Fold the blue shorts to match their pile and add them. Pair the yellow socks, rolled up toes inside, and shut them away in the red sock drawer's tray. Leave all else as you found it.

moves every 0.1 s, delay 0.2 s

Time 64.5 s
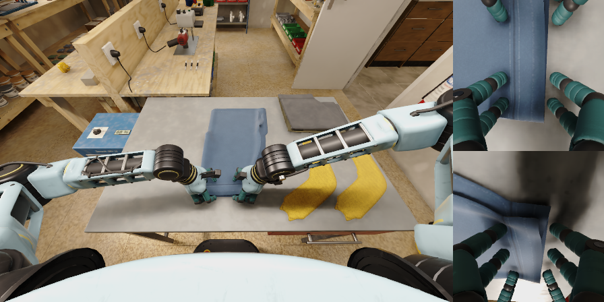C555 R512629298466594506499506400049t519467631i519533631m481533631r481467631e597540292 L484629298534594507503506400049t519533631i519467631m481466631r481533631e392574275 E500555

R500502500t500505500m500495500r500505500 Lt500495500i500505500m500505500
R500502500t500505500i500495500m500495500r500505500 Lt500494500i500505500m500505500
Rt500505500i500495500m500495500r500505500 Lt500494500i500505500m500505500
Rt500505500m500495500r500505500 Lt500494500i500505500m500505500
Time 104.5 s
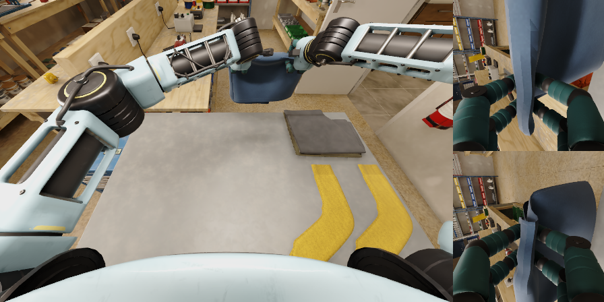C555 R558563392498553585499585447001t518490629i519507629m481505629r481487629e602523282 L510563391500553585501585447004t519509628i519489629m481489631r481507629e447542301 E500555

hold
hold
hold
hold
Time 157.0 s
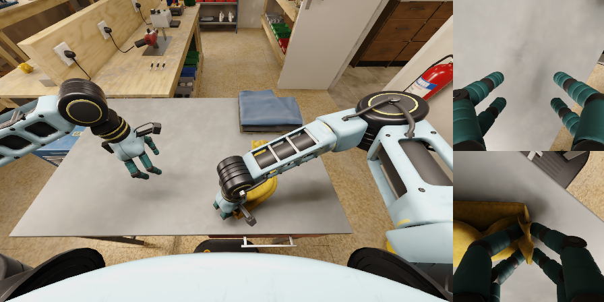C555 R503627282493600495419491441001t518490631i519508632m481509632r481491632e580552301 L443598305514599500535495406058t519537631i519463631m481463631r481538631e377554256 E500555

R507495503488500517500
R507495503487500518500r500540468
R507496503487500518500
R507497504488500517500
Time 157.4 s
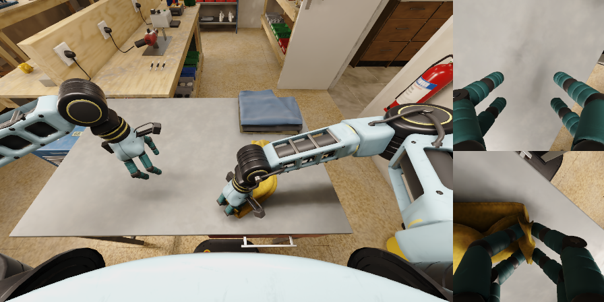C555 R504625283477596483423471444001t518490631i519508632m481509632r481491631e591555296 L443598305514599500535495406058t519537631i519463631m481463631r481538631e377554256 E500555

R507497504489500516500
R507498504490500515500
R506498504491500513500
R506499503493500511500
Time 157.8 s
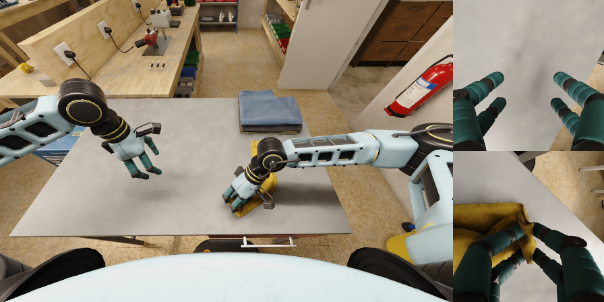C555 R505624284458585469431448450001t518490631i519508632m481509632r481491631e602559288 L443598305514599500535495406058t519537631i519463631m481463631r481538631e377554256 E500555

R505499502494500509500
R504500501495500507500
R503501501496500506500
hold
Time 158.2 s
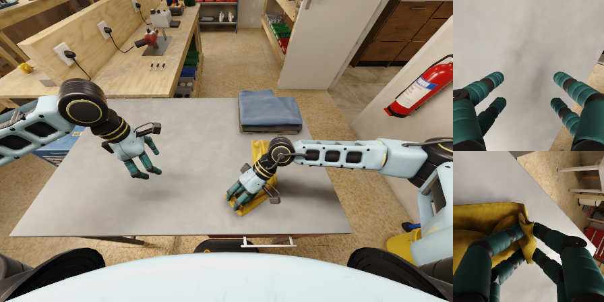C555 R507623285446575461439434456001t518491630i519508632m481509632r481491631e607563283 L443598305514599500535495406058t519537631i519463631m481463631r481538631e377554256 E500555

hold
hold
hold
R502500500500500499500
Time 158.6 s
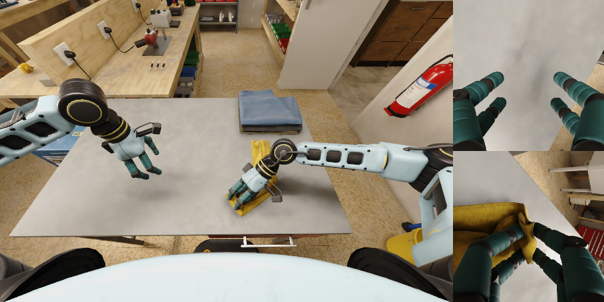C555 R508623286443571459443429458001t518491630i519509632m481509632r481492631e608564281 L443598305514599500535495406058t519537631i519463631m481463631r481538631e377554256 E500555

R504500501501500498500
R506501503502500497500
R508501505503500496500
R510502506504500495500
R510502506504500494500
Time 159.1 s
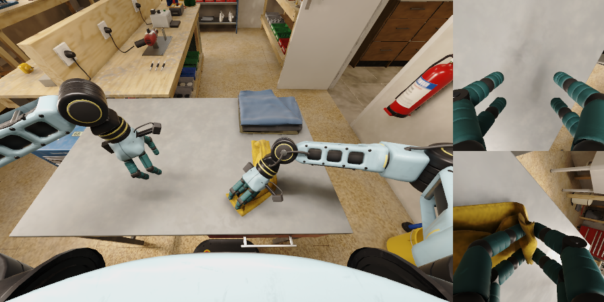C555 R509624286444572459441431457001t518491630i519509632m481509632r481491631e608564281 L443598305514599500535495406058t519537631i519463631m481463631r481538631e377554257 E500555

R509502505504500495500
R506501503
R504500501502500498500
R502500500
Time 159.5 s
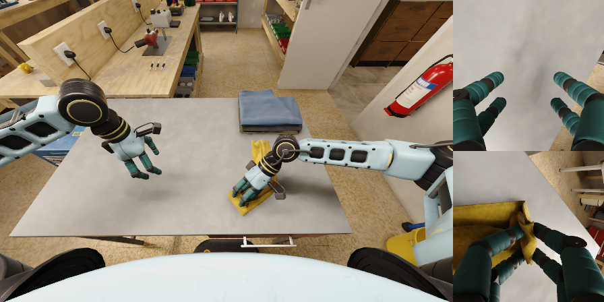C555 R512624289449577463437437455001t518491630i519508632m481509632r481491631e609562281 L443598305514599500535495406058t519537631i519463631m481463631r481538631e377554257 E500555

hold
hold
hold
hold
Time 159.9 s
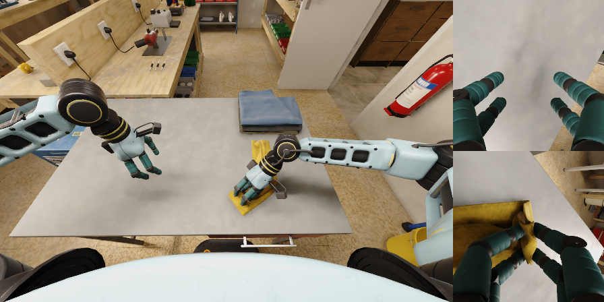C555 R513625289450579464436439454001t518491630i519508632m481509632r481491631e609561281 L443598305514599500535495406058t519537631i519463631m481463631r481538631e377554257 E500555

hold
R501499500t501523486i500462471m500464473r500535474
R502498500t501504497i500486490m500487491r500512492
R503497501500500499500t500479501i500518499m500518499r500482500
R503497501t500471501i500530499m500529499r500470500
R503497501501500499500t500471500i500534500m500532499r500467500
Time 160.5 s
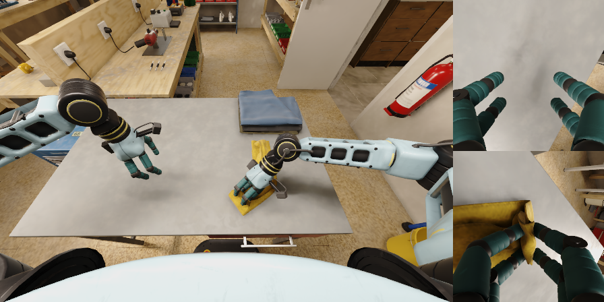C555 R513624290450579464436439454003t519489630i519509631m481510631r481491630e609561281 L443598305514599500535495406058t519537631i519463631m481463631r481538631e377554256 E500555

R503497501t500486500i500520500m500519500r500480500
R503497501501500499500t500496500m500507500r500493500
R503497501i500501500
R503497501t500501500
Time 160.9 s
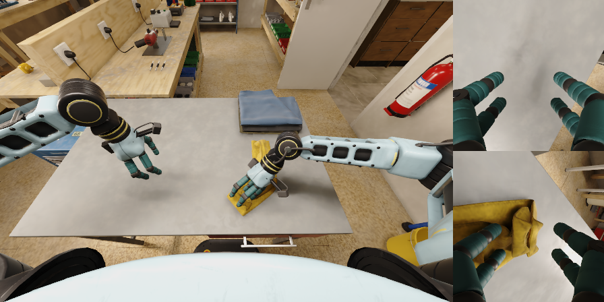C555 R514623290451580465435440453062t518460631i519539631m481539631r481461631e610560281 L443598305514599500535495406058t519537631i519463631m481463631r481538631e377554256 E500555

R503497501501500499500
R504497501
R504497501
R503497501
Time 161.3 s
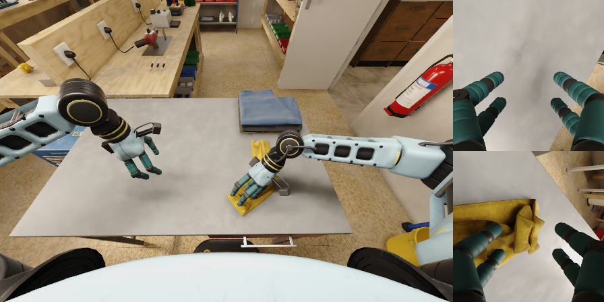C555 R515623291452581465435441453062t518461631i519539631m481539631r481461631e610560281 L443598305514599500535495406058t519537631i519463631m481463631r481538631e377554256 E500555

R503497501501500499500
R503497502
R503497501
R503497501501500499500
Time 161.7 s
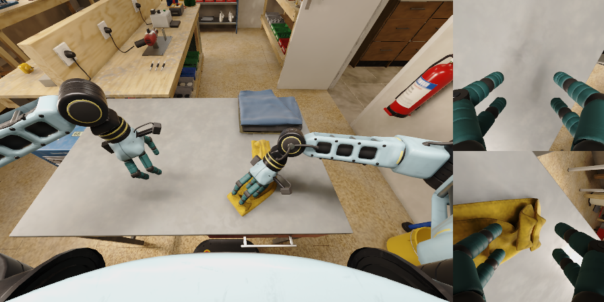C555 R517621292453581466434442452062t518461631i519539631m481539631r481461631e611559280 L443598305514599500535495406058t519537631i519463631m481463631r481538631e377554256 E500555

R503497501
R503497501
R503497501500500499500
R503497501
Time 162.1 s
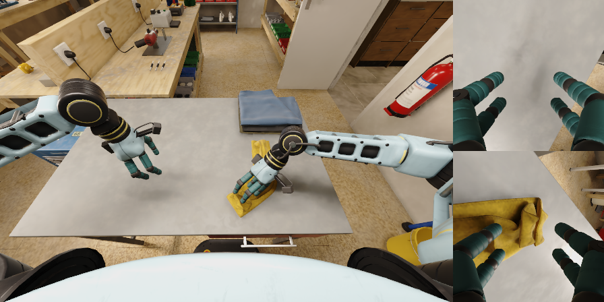C555 R517621293453582467434443452062t518461631i519539631m481539631r481461631e611558280 L443598305514599500535495406058t519537631i519463631m481463631r481538631e377554257 E500555

R503498501501500499500
hold
hold
hold
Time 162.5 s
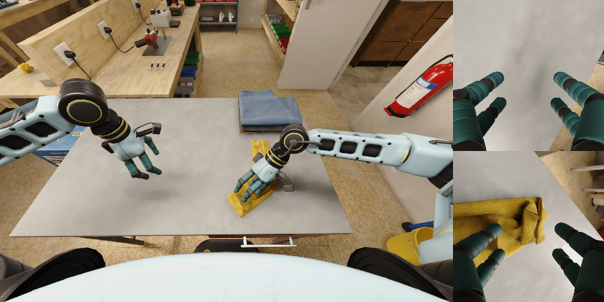C555 R518620293454583467433444452062t518461631i519539631m481539631r481461631e611558280 L443598305514599500535495406058t519537631i519463631m481463631r481538631e377554256 E500555

R499499498501500498500t500505500i500495500m500495500r500505500
R498499497502500497500
R497498496503500496500t500501500i500499500m500499500r500501500
R496498495504500495500t500508499i500488498m500488498r500512498
R495498495505499494500t500501500i500499500m500499500r500501500
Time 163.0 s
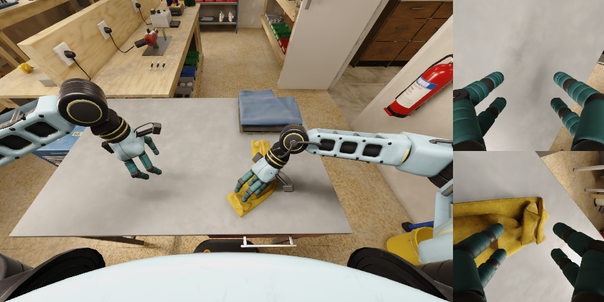C555 R518620293456584468432446451055t518464631i519536631m481536631r481464631e611557280 L443598305514599500535495406058t519537631i519463631m481463631r481538631e377554256 E500555

R495499494505500492500t500507499i500489499m500489499r500511499e489492512
R494499493506500491500t500497501i500504501m500503501r500497501e487489514
R493498493507500489500t500497500
R492498492509500488500
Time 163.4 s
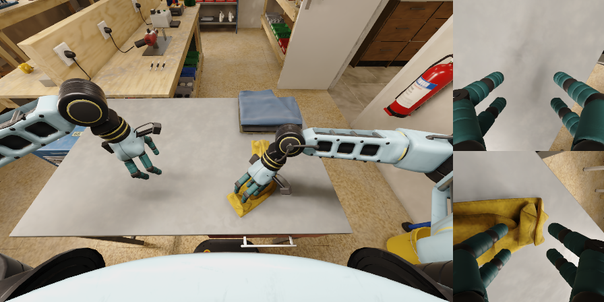C555 R517619292462588473429453448045t518469631i519530631m481531631r481469631e609556283 L443598305514599500535495406058t519537631i519463631m481463631r481538631e377554257 E500555

R492498492510500487500t500499500r500497500
R492498492510500487500
R492498492510500486500
R492499492510500486500
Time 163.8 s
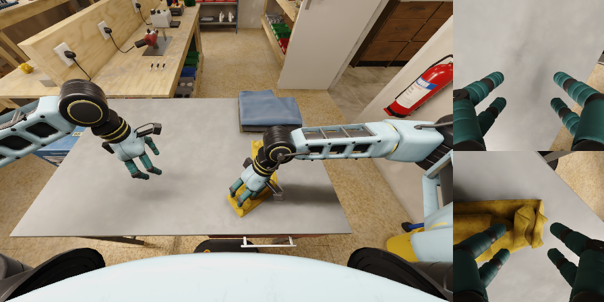C555 R514619289477596483422472444051t518466631i519534631m481533631r481467631e600551291 L443598305514599500535495406058t519537631i519463631m481463631r481538631e377554257 E500555

R492500492510500486500
R493500493510500487500
R494501494509500488500
R495509495508500490500
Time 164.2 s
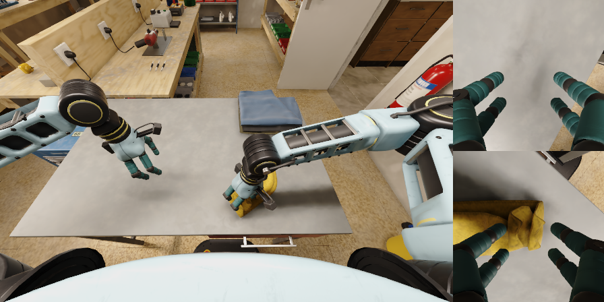C555 R512619287494600495419492442052t518466631i519534631m481534631r481466631e588547298 L443598305514599500535495406058t519537631i519463631m481463631r481538631e377554256 E500555

R496517496507500491500
R497522496505500493500
R499521497503500495500
R500518498
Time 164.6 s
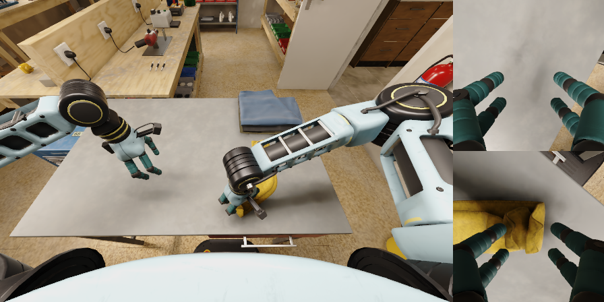C555 R510622286505600504419507442052t518466631i519534631m481534631r481466631e579547301 L443598305514599500535495406058t519537631i519463631m481463631r481538631e377554257 E500555

R501515499
hold
R501504499
R501501499501500500500
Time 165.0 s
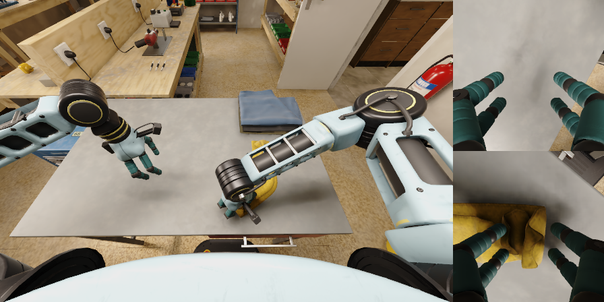C555 R510629286510599507420512442052t518466631i519534631m481534631r481466631e574550302 L443598305514599500535495406058t519537631i519463631m481463631r481538631e377554256 E500555

hold
hold
hold
Rm500501500
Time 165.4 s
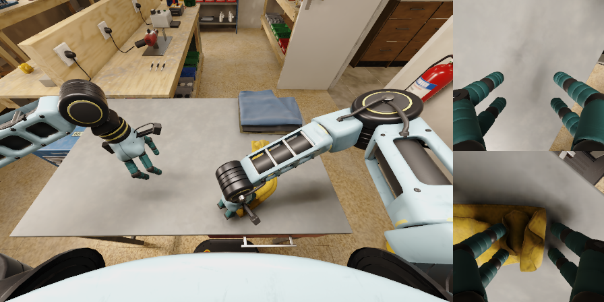C555 R510630286510599507420512442051t518466631i519534631m481533631r481466631e574551302 L443598305514599500535495406058t519537631i519463631m481463631r481538631e377554257 E500555

Rt500505500i500495500m500495500r500505500
R502501500
R503501501t500505500m500495500r500505500
R505501502t500505500i500495500m500495500r500505500
R505501502t500505500i500495500m500495500r500506500
R505502502t500505500i500495500m500494500r500506500
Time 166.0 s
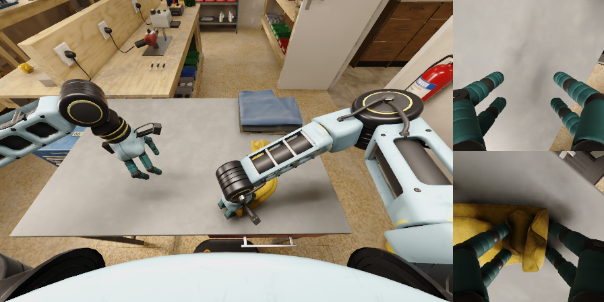C555 R510630286510599507420512442044t518471631i519531631m481530631r481470631e574551302 L443598305514599500535495406058t519537631i519463631m481463631r481538631e377554257 E500555

R505502502t500505500i500495500m500494500r500506500
R505502502t500505500i500495500m500494500r500506500
R505502502t500505500i500495500m500494500r500506500
R505502502t500505500i500495500m500494500r500506500
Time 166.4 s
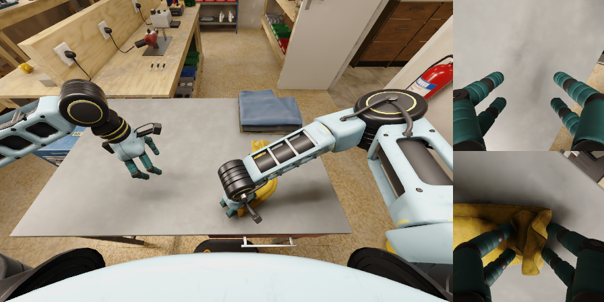C555 R511630287510599507419512442036t518477631i519529631m481524631r481476631e575551302 L443598305514599500535495406058t519537631i519463631m481463631r481538631e377554257 E500555

R505502502t500505500i500495500m500494500r500506500
R506502502t500505500i500495500m500494500r500506500
R506502502t500506500i500495500m500494500r500507500
R505502502t500506500i500495500m500493499r500507499
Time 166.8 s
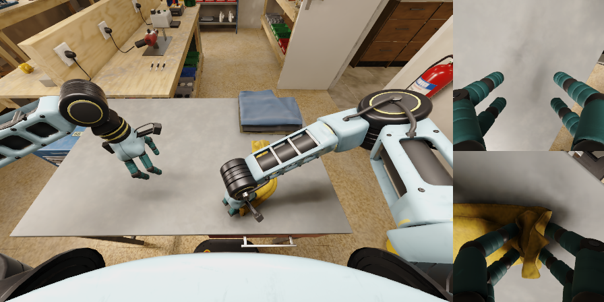C555 R512630288510599507419512442027t518483631i519526631m481518632r481481632e577550302 L443598305514599500535495406058t519537631i519463631m481463631r481538631e377554257 E500555

R505502502t500506500i500495500m500493499r500507499
Rt500506500i500501500m500493499r500507499
Rt500506499m500495499r500507499
Rt500507499m500497499r500502499
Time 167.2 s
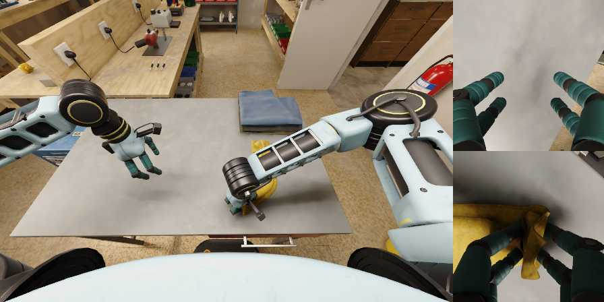C555 R514630289510599507419512442016t518489632i519522631m481514632r481487632e578550301 L443598305514599500535495406058t519537631i519463631m481463631r481538631e377554257 E500555

Rt500507499
R501502500
R501501500t500505497i500492498m500489496r500509496
R501500500t500515491i500475491m500473486r500526487
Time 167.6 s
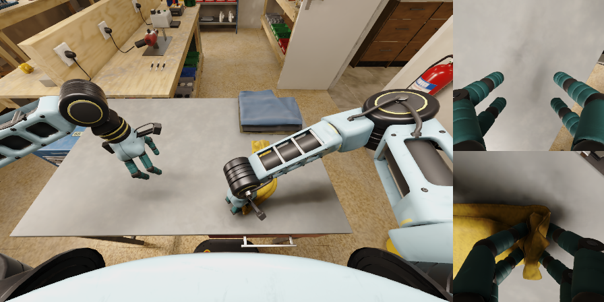C555 R514630289510599508420512442013t518494632i519524631m481515632r481487632e578550301 L443598305514599500535495406058t519537631i519463631m481463631r481538631e377554257 E500555

R501498499t500524484i500461480m500460474r500538475
R501497499499500502500t500525482i500461476m500459469r500539471
R502497499498500503500i500463477
R502497500497500505500
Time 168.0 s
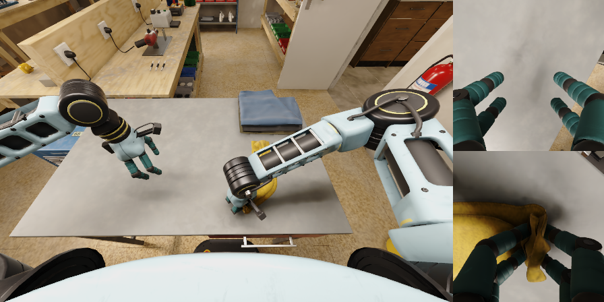C555 R514630289509599507420512442003t518498630i519517630m481512631r481492630e579550301 L443598305514599500535495406058t519537631i519463631m481463631r481538631e377554256 E500555

R502497500496500506500t500524483
R503497500495500507500
R503496500493500509500e522499491
R504495501492500510500
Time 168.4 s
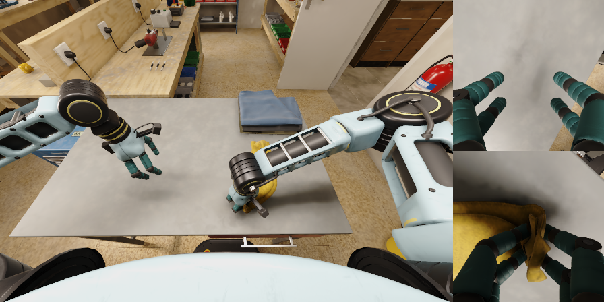C555 R514629289504600503419505441003t518498630i519517630m481512631r481492630e582550300 L443598305514599500535495406058t519537631i519463631m481463631r481538631e377554256 E500555

R504495502492500512500
R505495502491500514500
R506495503490500515500
R507495503489500516500
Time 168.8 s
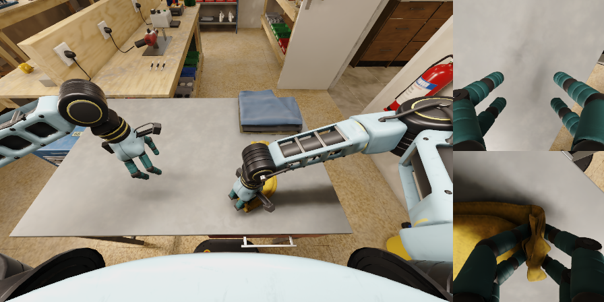C555 R515627289489599492420487441003t518498629i519518630m481512631r481492630e594550295 L443598305514599500535495406058t519537631i519463631m481463631r481538631e377554256 E500555

R507496504488500516500
R508496504488500516500
R508496505489500516500
R509497505490500515500
